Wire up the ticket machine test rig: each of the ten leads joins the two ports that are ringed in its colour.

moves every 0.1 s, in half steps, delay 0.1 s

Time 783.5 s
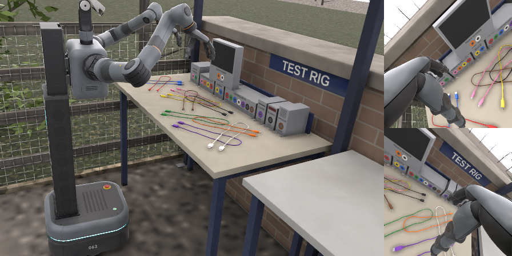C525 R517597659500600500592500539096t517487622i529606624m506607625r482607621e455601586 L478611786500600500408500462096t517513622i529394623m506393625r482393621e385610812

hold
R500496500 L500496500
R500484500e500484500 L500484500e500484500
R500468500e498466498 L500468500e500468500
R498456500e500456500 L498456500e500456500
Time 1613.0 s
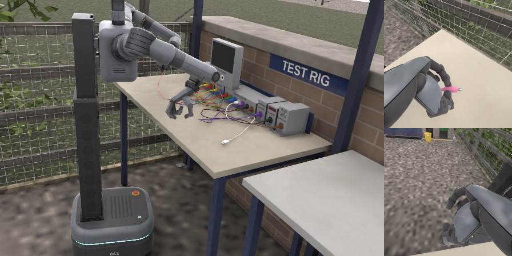C525 R501647585515588455401515496018t517523608i526571609m506544575r487540567e462566560 L472661819529587539595468500000t516467608i525446609m506455563r486458557e409572804

L566510537497550492500t503488494i499511493
L564514537497550492500t503487493i499512492
L564520537497548494500
L562526537495548493500t504487494e522510502
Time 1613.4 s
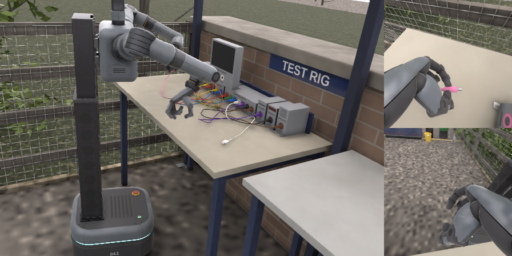C525 R501647585515588455401515496018t517523608i526571609m506544575r487540567e462566560 L487664826546586522587463467000t516466607i525446609m506455563r486458557e412575805

L561532535495546493500e524512503
L551536530496538496500e522524504
L538544522496528498500
L524540517498514498500
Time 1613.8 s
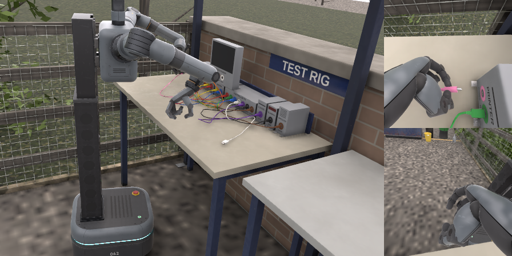C525 R501647585515588455401515496018t517523608i526571609m506544575r487540567e462566560 L500671833552585504571459443000t516466608i525446609m506455563r486458557e418580806

L515530510500504498500
L506516503500500498500t504489495i499510494r500499499
Lt503493497i499507496
Lt503494498i500506497
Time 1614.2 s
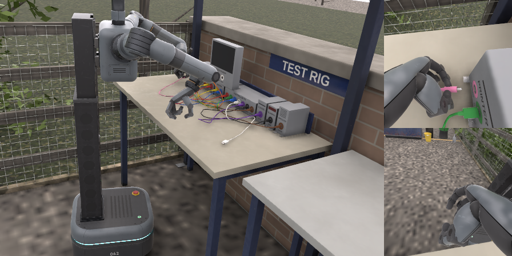C525 R501647585515588455401515496018t517523608i526571609m506544575r487540567e462566560 L503677834553585501568458440000t516466608i525446609m506455563r486457556e420582806

hold
L502500502
L508500505t502493497
L515500506500500498500
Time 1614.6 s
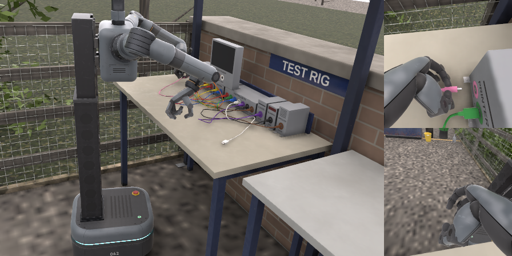C525 R501647585515588455401515496018t517523608i526571609m506544575r487540567e462566560 L503677835553585501568458441000t517467608i525446610m506455563r486457556e420583806

L517500506
L515502506502500498500
L513502505t502494497i499505496
L511500505
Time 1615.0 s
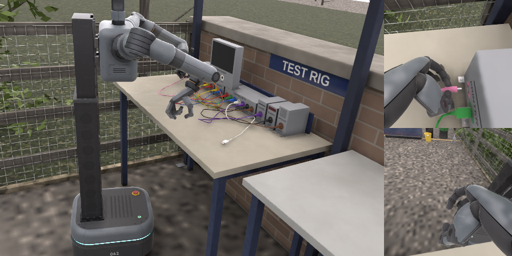C525 R501647585515588455401515496018t517523608i526571609m506544575r487540567e462566560 L507677836554584502568457440000t517467608i525446610m506455563r486457556e423584806

L509502507
L508504505
L506506503
L504504502
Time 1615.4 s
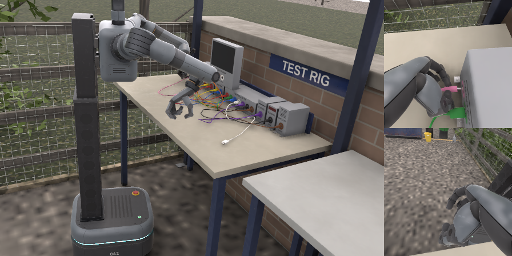C525 R501647585515588455401515496018t517523608i526571609m506544575r487540567e462566560 L509677837554584502568457440000t517467608i525446609m506455563r486457556e424585806

L504502502
Lt502492497i499507496
L504498500i499508496
L504494500t503490496i499509495
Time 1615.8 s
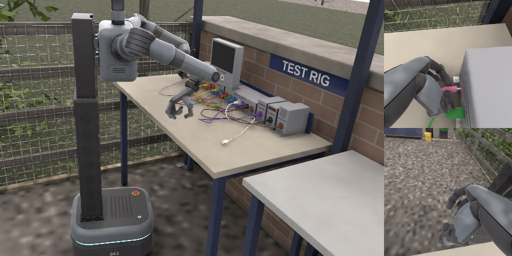C525 R501647585515588455401515496018t517523608i526571609m506544575r487540567e462566560 L509678837555584502568457440000t516466608i525446609m506455563r486457556e425586806

L504490500t503490495i499510494
L504490502t503489495i499511493
hold
L502500504
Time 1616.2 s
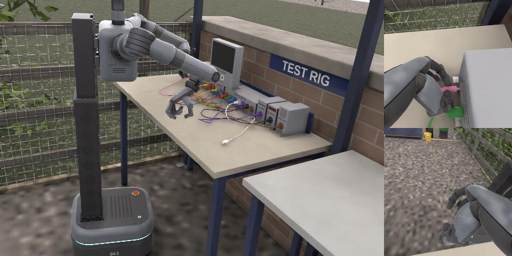C525 R501647585515588455401515496018t517523608i526571609m506544575r487540567e462566560 L509676838554584502568457440000t516466608i525446609m506455563r486457556e424585806

L502504504t504489495
L504506502
L504504498
L506500499
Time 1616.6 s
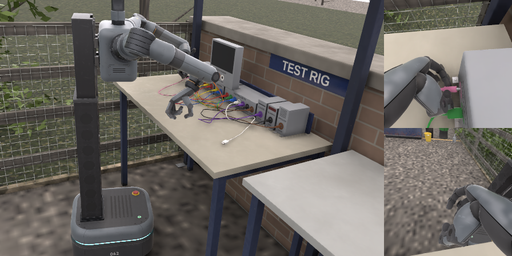C525 R501647585515588455401515496018t517523608i526571609m506544575r487540567e462566560 L510677838555584502568457440000t516466607i525446609m506455563r486457556e425586806

hold
L504498502
L506496503
hold
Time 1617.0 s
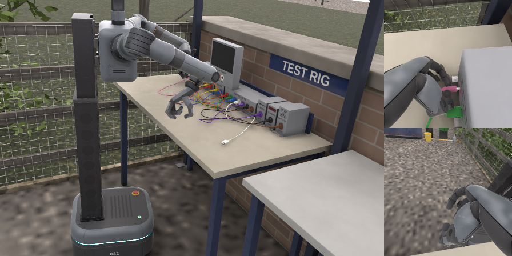C525 R501647585515588455401515496018t517523608i526571609m506544575r487540567e462566560 L510677838554584502568457440000t516466607i525446609m506455563r486457556e425586806

L508498503
L508500505
hold
L508498503
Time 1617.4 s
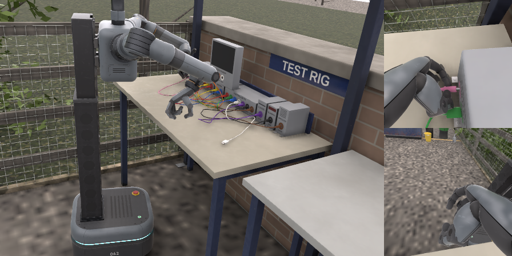C525 R501647585515588455401515496018t517523608i526571609m506544575r487540567e462566560 L510677838554584502568457440000t516466607i525446609m506455563r486457556e425586806

hold
hold
L510494503500500498500t505488494i499512492
L510490503
L512488503
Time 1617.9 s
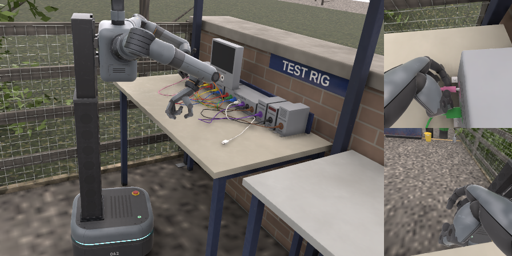C525 R501647585516588455401515496018t517523608i526571609m506544575r487540567e462566560 L510677838555584502568457440000t515465607i525446609m506455563r486457556e425586806

L512490501500500498500
L512492499t504488495i499512493
L512492499
L512496501
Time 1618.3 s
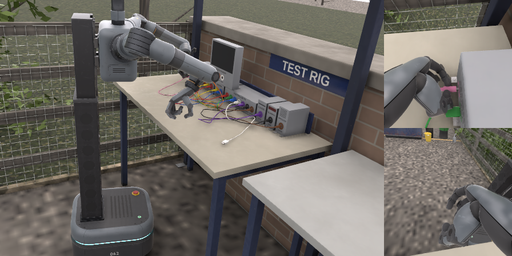C525 R501647585516588455401515496018t517523608i526571609m506544575r487540567e462566560 L511676838555584502568457440000t515465607i525445609m506455563r486457556e425586806

L510498503500502496500
L510496505
L510492505
L512492503502500498500
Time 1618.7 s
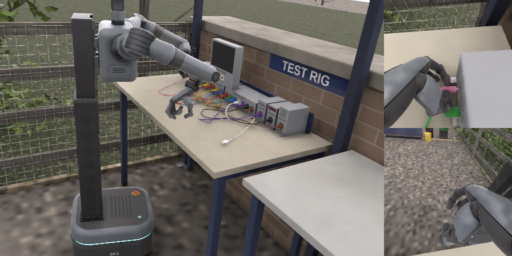C525 R501647585516588455401515496018t517523608i526571609m506544575r487540567e462566560 L511676838556583502567456440000t514465607i525445609m506455563r486457556e425586806

L512490501
L512494501
L514496502500500496500t505488494i499514492
L516496504
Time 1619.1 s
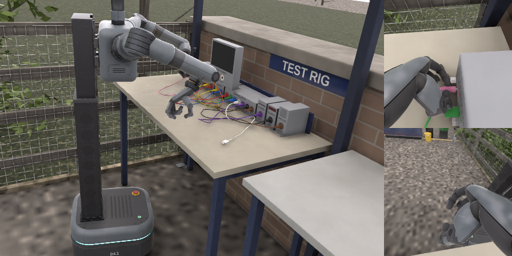C525 R501647585516588455401515496018t517523608i526571609m506544575r487540567e462566560 L511675838556583503567457440000t514464607i525445610m506455563r486457556e425586806

L516496504
L518496504
L520496504
L520494504
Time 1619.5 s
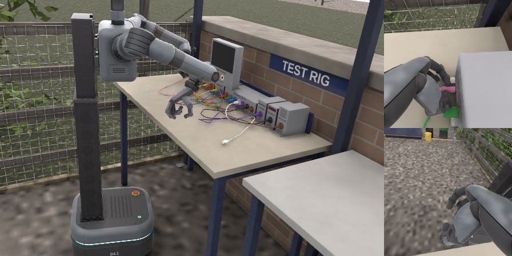C525 R501647585516588455401515496018t517523608i526571609m506544575r487540567e462566560 L511676839556582503567456440000t512464607i525445610m506455563r486457556e425586806

L522494504500500496500
hold
hold
L514496502t508487494i499515490
L508496499i499516489
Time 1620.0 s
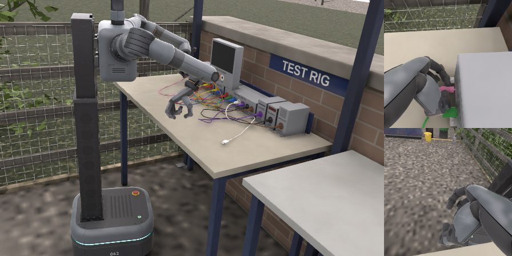C525 R501647585516588455401515496018t517523608i526571609m506544575r487540567e462566560 L512675839557582503567456440000t512463606i525445610m506455563r486457556e425586806

L506496497t508486493
L504496496
L504496496t506491496i499511493m500501503r500501503
Lt505499499i500501497m500502507r500501505
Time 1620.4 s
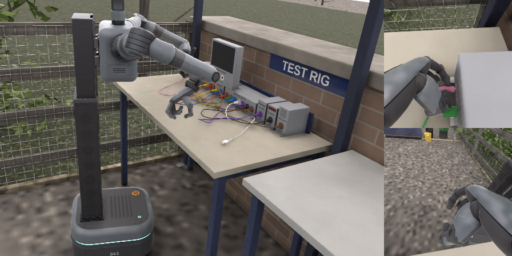C525 R501647585515588455401515496018t517523608i526571609m506544575r487540567e462566560 L512675839558582503566456440000t512463607i525445610m506455563r486457556e425586806

Lt504506501i500493499m500500507r500502508
Lt505507501i501492499m500501508
Lt503507501m500500506r500501505
L498500502t501503500r500501503
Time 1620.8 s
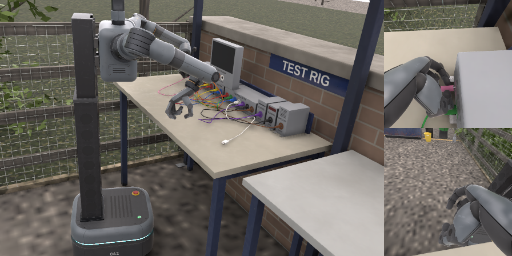C525 R501647584515588455401515496018t517523608i526571609m506544575r487540567e462566560 L513675838558581503566455440005t517469607i525438609m506457573r487459564e425586806

R500500502 Lt499500500i500500501
Lt500499500i500501500
Lt500499500
hold
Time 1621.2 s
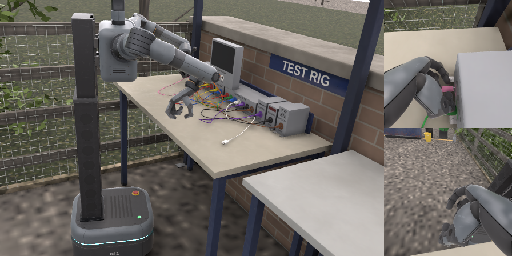C525 R501647585515588455401515496018t517523608i526571609m506544575r487540567e462566560 L512675838558581503566455440007t517470607i525437609m506456575r487460566e425585806

hold
R498498498 L500500498
L493502493
R500500500 L485502490
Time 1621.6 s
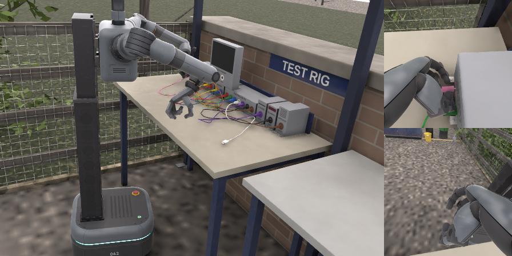C525 R501647585515588455401515496018t517523608i526571609m506544575r487540567e462566560 L512675838558582503566455440006t517470607i525438609m506456575r487460566e424585806

L481504490
L481504490
L485504492
L489502495
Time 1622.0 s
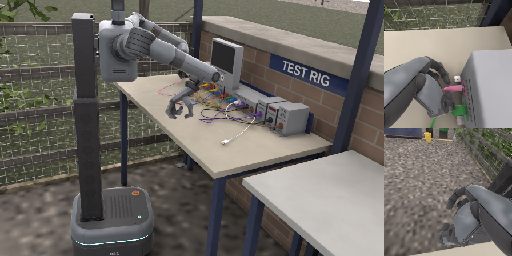C525 R501647585515588455401515496018t517523608i526571609m506544575r487540567e462566560 L508676836558581503566455440006t517470607i525438609m506456575r487460566e422584806

hold
hold
Lt500498500i500503500
L500500498t500496500i500505500
hold
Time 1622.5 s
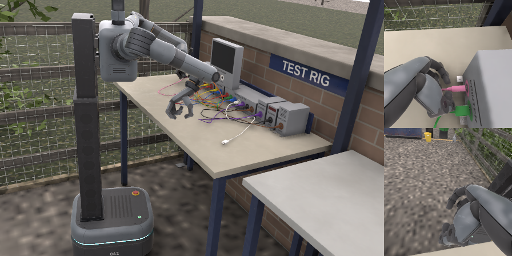C525 R501647585515588455401515496018t517523608i526571609m506544575r487540567e462566560 L507676836558582503566455440006t517469607i525438609m506456575r487460566e421583806

Lt500497500i500505500
Lt500497500i500505500
Li500505500
Lt500497500i500505500
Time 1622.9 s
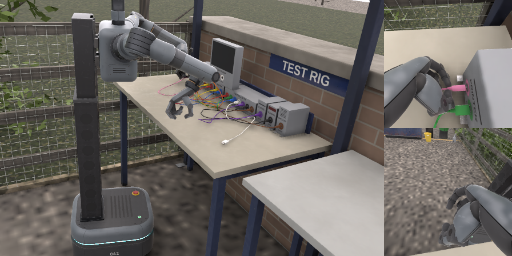C525 R501647585515588455401515496018t517523608i526571609m506544575r487540567e462566560 L507676835558582503566455440000t517465608i525446609m506456575r487460566e421583806

Lt500496500i500501500
Lt501497499i500504498
Lt501491495i499510494m500500497r500499498
Lr500500497
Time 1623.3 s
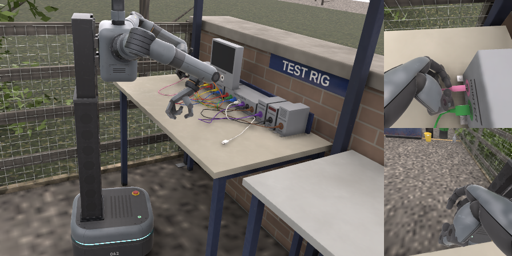C525 R501647585515588455401515496018t517523608i526571609m506544575r487540567e462566560 L507676835558582503566455440000t517463608i524447610m506456575r487460566e421583806

Lt501490495i499510494m500500497r500500497
Lt502490495m500500497r500500497
Lt502489494i499511493m500500497r500500497
L502498500m500500497r500500497
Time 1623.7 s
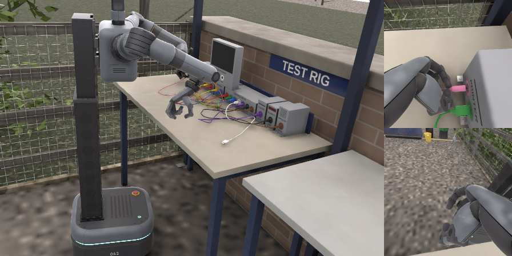C525 R501647585515588455401515496018t517523608i526571609m506544575r487540567e462566560 L507676835558582503566455440000t517463608i524448609m506456571r487460563e421583806

L504498500t502488493i499512492m500500497r500499498
L508496501
L512494503t503487493i499513492m500500497r500499498
L514494504
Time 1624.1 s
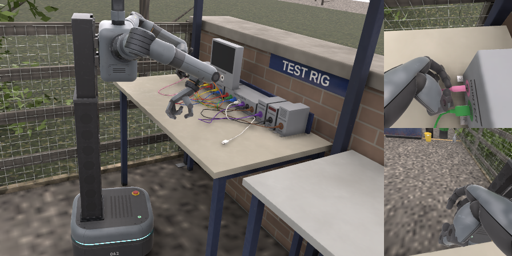C525 R501647585515588455401515496018t517523608i526571609m506544575r487540567e462566560 L507676835557582503566455440000t516463608i524448609m506456567r487459560e421584806

L518494504t503486492i499514490m500499498r500499498
R502500498 L522496504
L526496505t504485492i499515490m500499499r500499499
L528496505
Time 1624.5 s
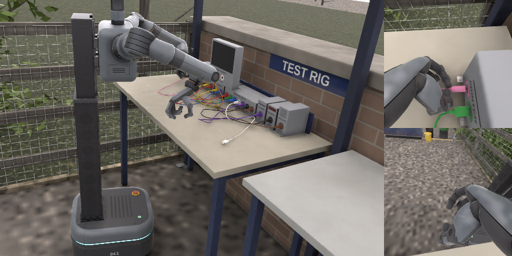C525 R501647584516588455401515496018t517523608i526571609m506544575r487540567e462566560 L507676836557582503567456440000t516462607i524448609m506455565r487458558e422584806

L526496503
R504502502 L530496505
L534498506
L536498506
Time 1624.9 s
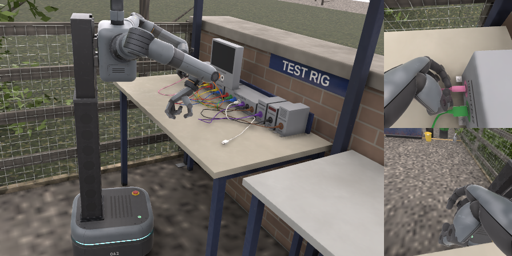C525 R500647584516588455401516495018t517523608i526571609m506544575r487540567e462566560 L508676836557582503567456441000t516462607i524448609m506455564r486457557e423585806

hold
R508502503 L535496508
hold
L535496508500504496500
hold
L534496506
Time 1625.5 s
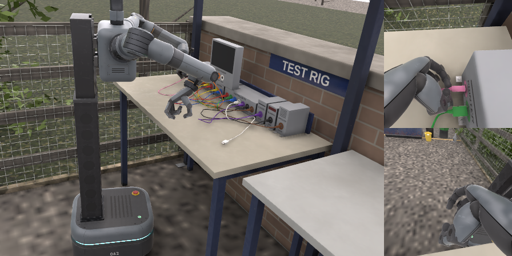C525 R500647584516588455401516495018t517523608i526571609m506544575r487540567e462566560 L508676836557582503567456440000t516462607i524447609m506455564r486457557e423585806

L526496501
L517496496
L509498493
L503498490t503486492m500500499r500500499
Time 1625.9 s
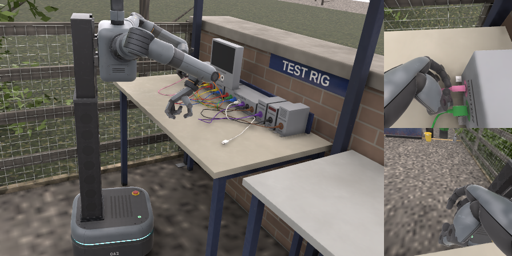C525 R501647585516588455401515496018t517523608i526571609m506544575r487540567e462566560 L508676836558582504567456440000t516462607i524447609m506455564r486457557e422584806

L503498488500502500500t502491494i499510493m500501502r500501501
R502502498 L503500490t501501498i500499497m500501507r500501505
Lt501508500i501492499r500503507
Lt501509501i501491500m500500506r500502508
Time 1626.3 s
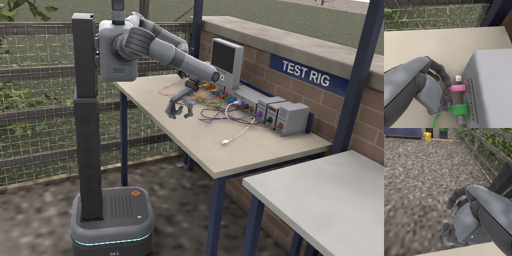C525 R501647585515588455401515496018t517523608i526571609m506544575r487540567e462566560 L508676835558582503566456440000t517462606i525445608m506456569r487458560e422584806

R502500500 L498498496i501492501m500500505
Li501495501
L496502504t500501500i500499500
Li500501500
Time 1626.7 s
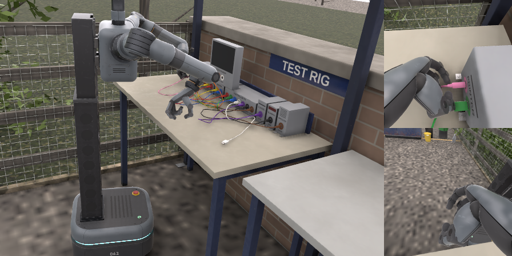C525 R501647584515588455401515496018t517523608i526571609m506544575r487540567e462566560 L508675834558582503566456439007t518470608i526436609m506456574r487460566e422584806

Li500502500
L500498498
L502498498
L500498498
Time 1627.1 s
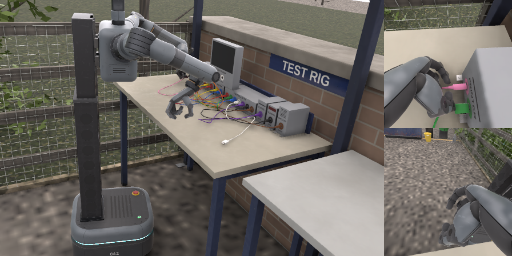C525 R501647585515588455401515496018t517523608i526571609m506544575r487540567e462566560 L507676835558582503566456439007t518470608i525437609m506456575r487460567e421583806

R498500498 L491490493
L477480485t500503500i501497500
L459464471500504500500t500509500i501491500
L444454456502508500500
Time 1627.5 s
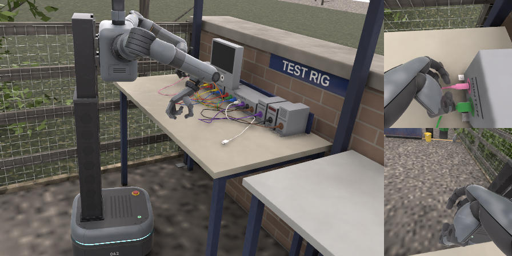C525 R501647585515588455401515496018t517523608i526571609m506544575r487540567e462566560 L504673832558582503566456439009t518472608i526436609m506456575r487460567e416579806

L443448435502518502500
L451450418502528504500
L470456408504536502500
L491462402506542503500
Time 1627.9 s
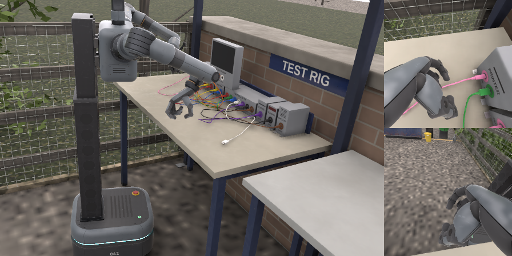C525 R501647585515588455401515496018t517523608i526571609m506544575r487540567e462566560 L493662817557582496556458428020t517479608i526429609m506456575r487460567e403567802

L507470400506544505500
L521476400506544503500
L531482399506544501500
L539486402506544501500
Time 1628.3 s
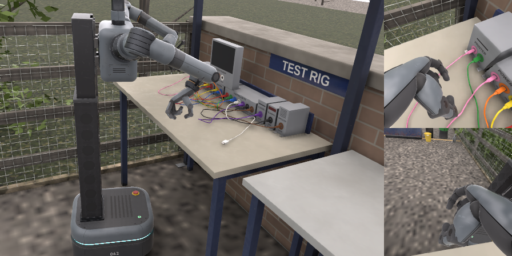C525 R501647584515588455401515496018t517523608i526571609m506544575r487540567e462566560 L495655794551584482529463412020t517479608i526429609m506456575r487460567e404566802

L545488404506544501500
L549490405506542501500e555528512
L553494405504540498500
L554496407504540498500
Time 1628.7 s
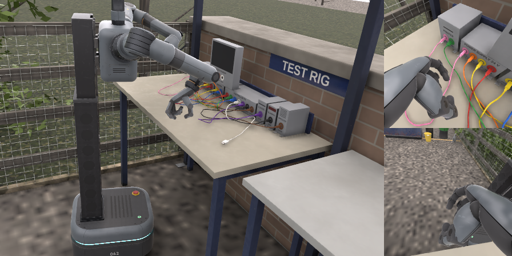C525 R501647585515588455401515496018t517523608i526571609m506544575r487540567e462566560 L505653773543585470499467405020t517479608i526429609m506456575r487460567e415573805

L549498419504536498500
L543498434504530498500
L533500451502522498500
L522500466502516498500
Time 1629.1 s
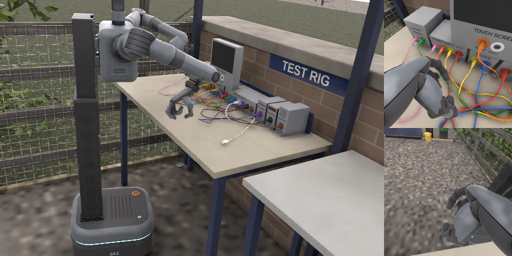C525 R501647584515588455401515496018t517523608i526571609m506544575r487540567e462566560 L515652756535586463475470408020t517479608i526429609m506456575r487460567e428579805

L512500483
hold
hold
hold
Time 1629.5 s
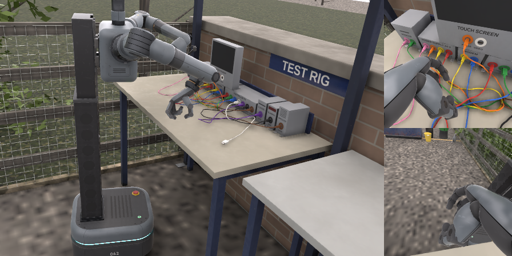C525 R501647584515588455401515496018t517523608i526571609m506544575r487540567e462566560 L517653753534586462470471409020t517479608i526429609m506456575r487460567e430580805

B500500497
B500500487
B500500471
L500500496 B500500455
